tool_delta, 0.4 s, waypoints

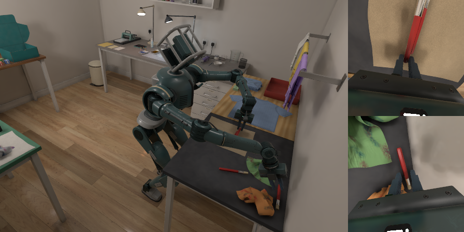R 537 779 594, 43 86 -26, 76 -50 -40, 25. L 493 797 1061, 0 100 0, -86 0 51, 15. Base. Camera 1592, 4 57 82, 100 -6 0

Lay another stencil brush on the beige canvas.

R501500499500500500500 L499499502500500500485 B500500500
